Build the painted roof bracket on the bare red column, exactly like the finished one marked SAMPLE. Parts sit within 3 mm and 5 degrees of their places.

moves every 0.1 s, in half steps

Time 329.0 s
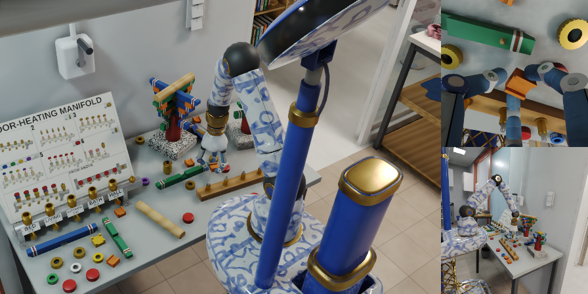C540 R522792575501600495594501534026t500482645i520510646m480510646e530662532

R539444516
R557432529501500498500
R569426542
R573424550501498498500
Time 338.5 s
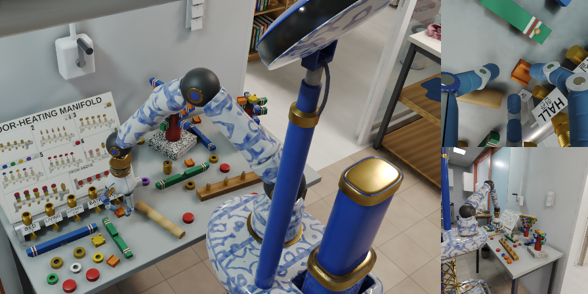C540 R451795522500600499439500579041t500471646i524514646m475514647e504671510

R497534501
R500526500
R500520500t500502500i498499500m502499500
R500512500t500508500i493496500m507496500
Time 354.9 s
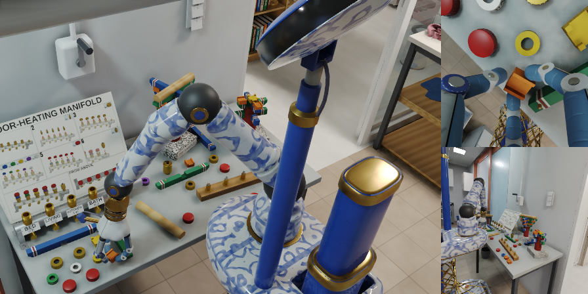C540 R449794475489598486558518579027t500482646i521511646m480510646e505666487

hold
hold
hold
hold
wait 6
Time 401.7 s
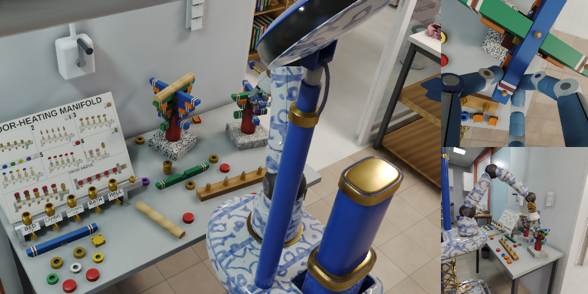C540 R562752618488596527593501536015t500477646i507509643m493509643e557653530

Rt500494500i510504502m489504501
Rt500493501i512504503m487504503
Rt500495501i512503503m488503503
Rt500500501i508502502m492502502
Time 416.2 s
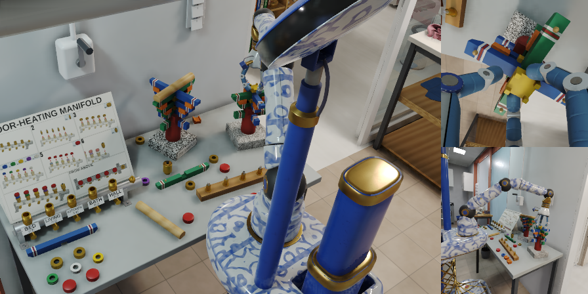C540 R556745628504599489467512594033t500476645i522511646m478511646e556673554

R500510500
R500510500
R500510500
hold
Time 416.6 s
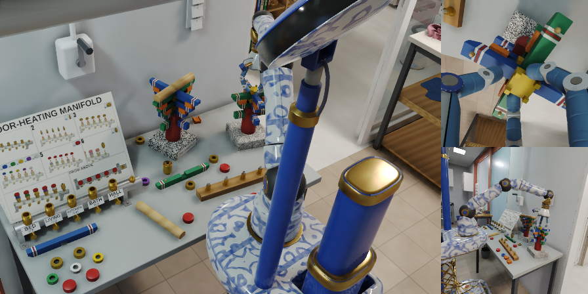C540 R556747628504599489467512594033t500476645i523511646m478511646e556673554

hold
hold
hold
hold
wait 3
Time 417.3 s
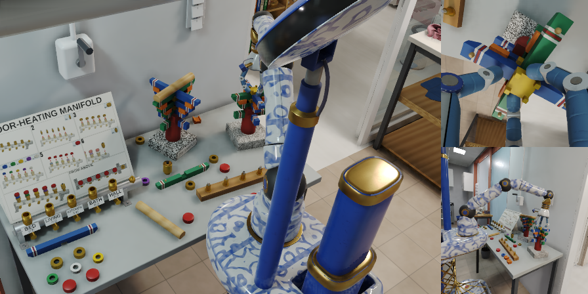C540 R556747628504599489467512594033t500476645i523511646m478511646e556673554

R501502498i496500499
R502500496t500498501i499501500m501501500
Rt500495501i502503500m497503500
Rt500494501i503504500m496504500
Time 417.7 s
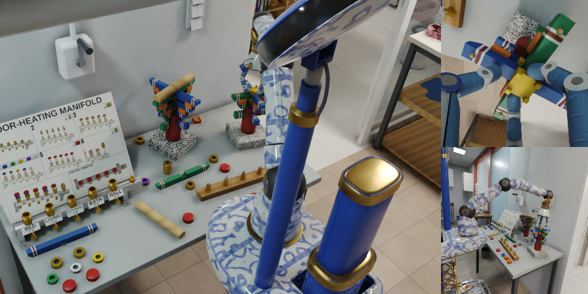C540 R556747628504599489467512594037t500473646i524513646m476513646e556673554

R500502500i503503500m496503500
hold
Rm499501500
hold
R500498500m500500501
R500484500
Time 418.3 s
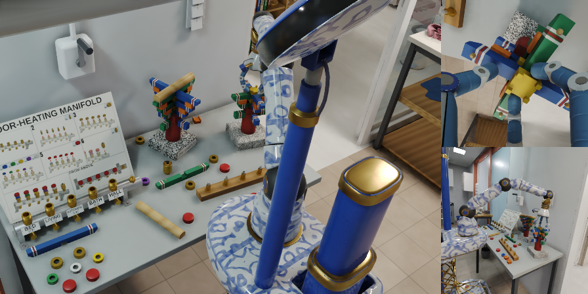C540 R556747628504599489467512594044t500470646i526515646m474515646e556673554

R503468499
R519462493
R540468490498504499500m501499499
R568488479496516500500t500503499i496498499m505497498
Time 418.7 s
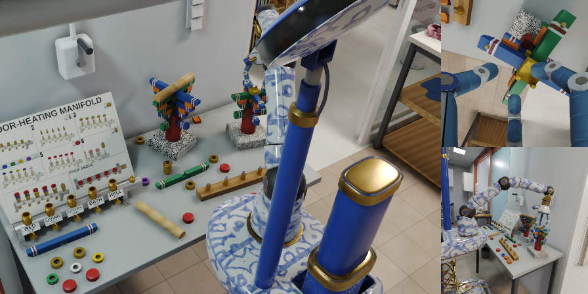C540 R560740627504599489468512594044t500470646i526515646m474515647e557671552

R589512467490530498500t500501500i499499500m501499500
R599534454486544498500t500503499i497498499m504498499
R595548445483552499500t500499501i501500501m499501501
R585558432480560499500
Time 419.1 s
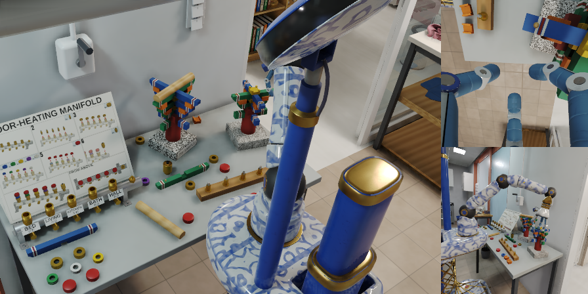C540 R577744619501598481492519598039t500472646i524514646m477513646e565669551

R574564424479564501500
R557570417478566505500
R546574413479568508500
R531578411480566508500m499500500
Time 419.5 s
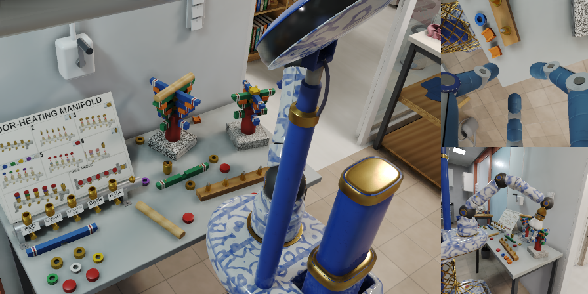C540 R592760599484594469541535584042t500471647i525514647m476514647e572669550

R521580410484564510500
R512586410486560511500
R506588417488552512500
R502586435491542509500
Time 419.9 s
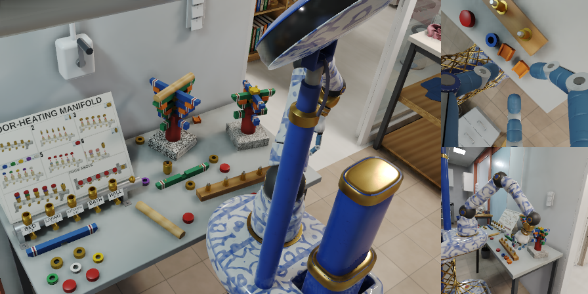C540 R594775583465589470567546558042t500471647i525514647m475514647e579670550

R499576455495530506500
R499556475498516504500
R498534490
R499516497
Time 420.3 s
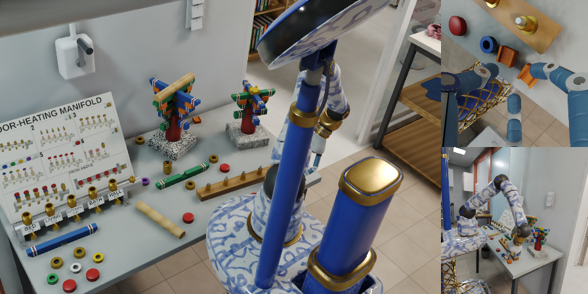C540 R594790574456586475574551543042t500471647i525514647m475514647e584674552

R500506500500500500500
hold
hold
R497514496
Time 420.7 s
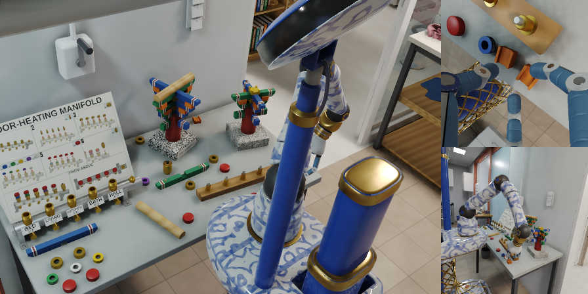C540 R594790574456586475574551543042t500471647i525514647m475514647e584674553

R495528496
R497534496
R499532497
R498526499
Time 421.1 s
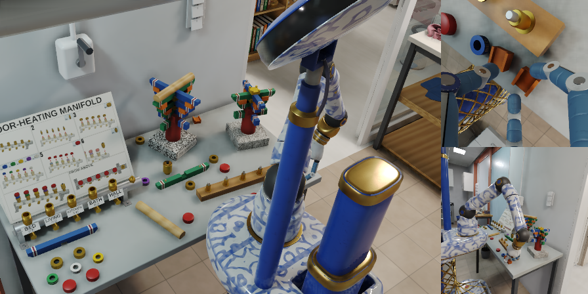C540 R593797573456586474574551543042t500471647i525514647m475514647e585678555

R500518500t500504500i497499500m503499500
R500512500t500509500i492496500m508496500
Rt500502499i497499499m503499499
Rt500504498i494497498m505497498
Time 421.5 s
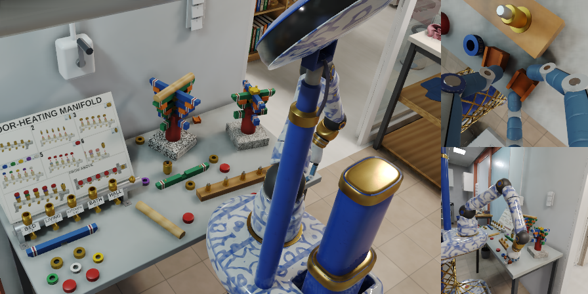C540 R593799573456586474574551543032t500477647i521512647m479512647e586679556

R500502500t500504500i499500500m501500500
Rt500503500i497498499m503498499
Rt500502500i496498499m505498499
Rt500502499i494497498m506497498
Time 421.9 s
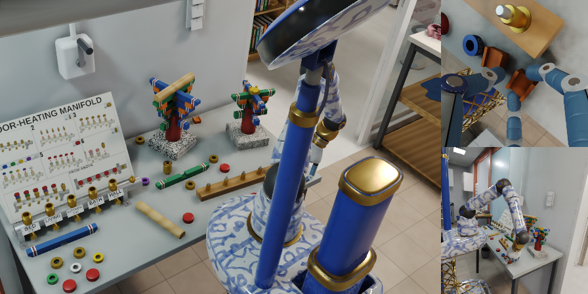C540 R593799573456586474574551544029t500479646i521511646m479511646e586680556

R500500500
R500494500
R500488500
R500482500
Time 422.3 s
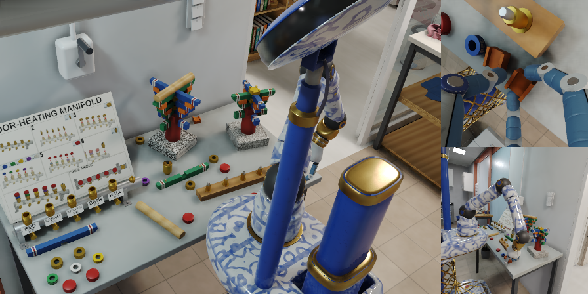C540 R593798573456586475574551544027t500481645i520510646m480510646e585679555

R500478500
R500474500
R498474499
R499484497
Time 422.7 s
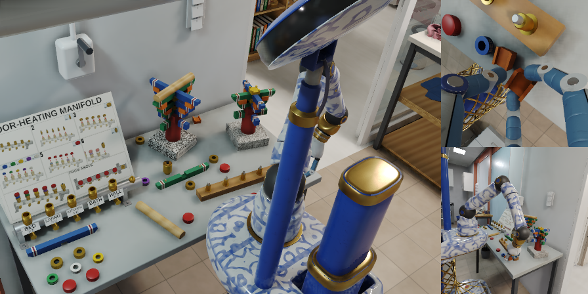C540 R593793573456586475574551544026t500481645i520510646m480510646e584675553

hold
hold
hold
hold
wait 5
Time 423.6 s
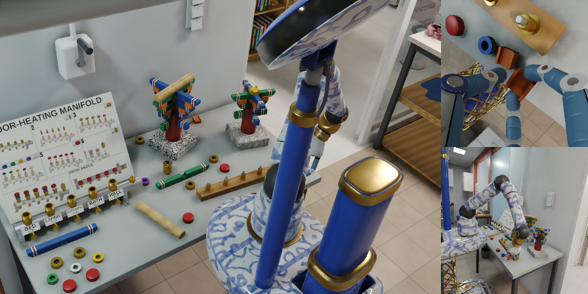C540 R593792573456586475574551544026t500481645i520510646m480510646e584675553

R501482507
R502462519
R505440540
R507424561500504500500
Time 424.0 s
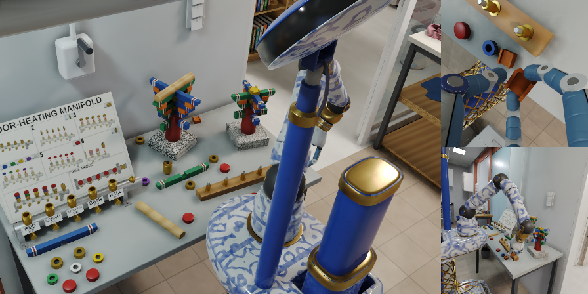C540 R594782579456586475575551543026t500481645i520510646m480510646e582672551

R502414576500506500500
R494412583500508500500
R482412584500510500500
R471414584500510500500
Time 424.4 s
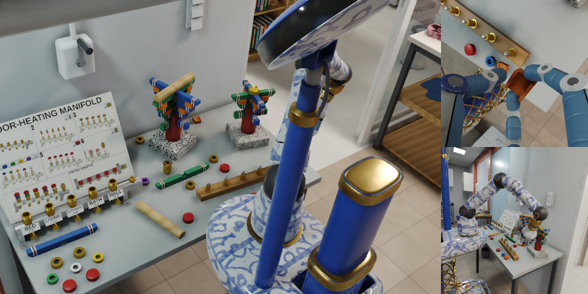C540 R592763596455587478578550539026t500481645i520510646m480510646e580671550

R454414578502510501500
R437418567502510501500
R419422554500510500500
R409432543500510500500
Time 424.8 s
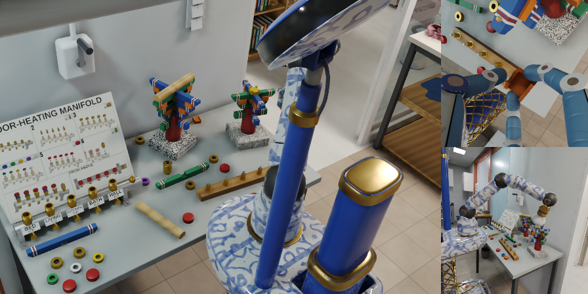C540 R578746610455587481581549533026t500481645i520510646m480510646e574669551

R404450530
R410468517501506503500
R436492509
R465508503
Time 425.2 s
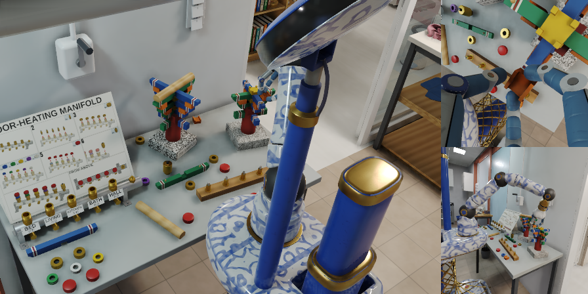C540 R562741614454587483581549531026t500481645i520510646m480510646e567667549

R487512500500500500500
R496506500
hold
hold
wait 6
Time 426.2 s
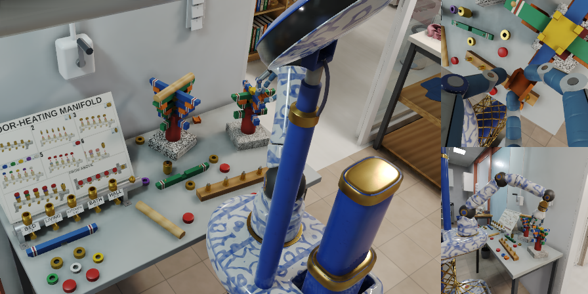C540 R561742614454587483581549531026t500481645i520510646m480510646e567667549

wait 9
R500504500
R500508500501502503500
R498512499500502504500
R499510497
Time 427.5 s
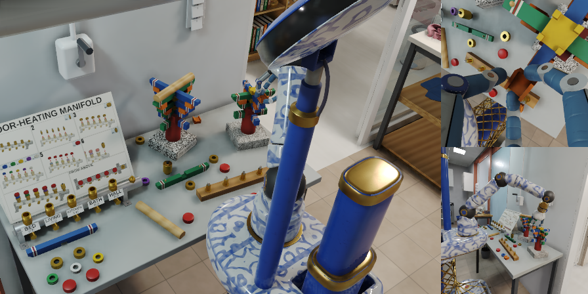C540 R560744614452586484581551530026t500481645i520510646m480510646e567667549

R500510500
R500510500
R500510500
R500508500
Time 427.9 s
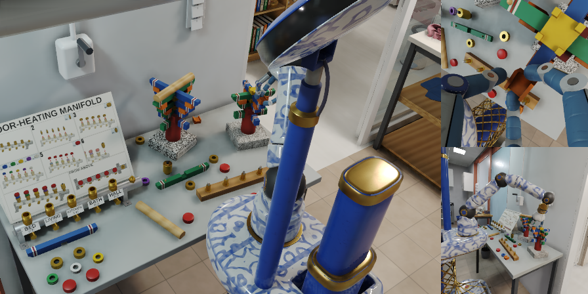C540 R560745614452586484581551530026t500481645i520510646m480510646e567667549

R500508500
hold
hold
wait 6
R498500499
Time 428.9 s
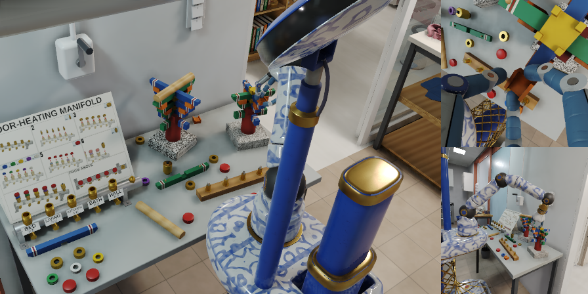C540 R560746614452586484581551530026t500481645i520510646m480510646e567668550

Rt500497500i498501499m502501499
R498500499t500493501i502503500m498503500
Rt500492501i504504500m496504500
Rt500494501m497504500
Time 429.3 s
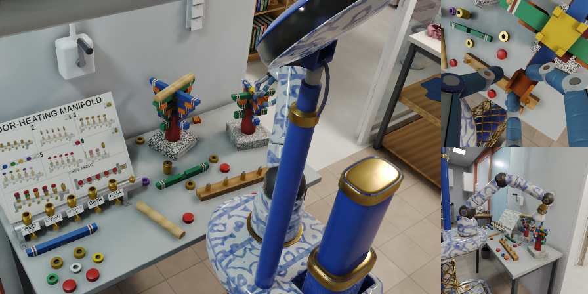C540 R560746614452586484581551530033t500475646i522512646m478512646e567667549

R500500500i503502500
hold
hold
R500482500
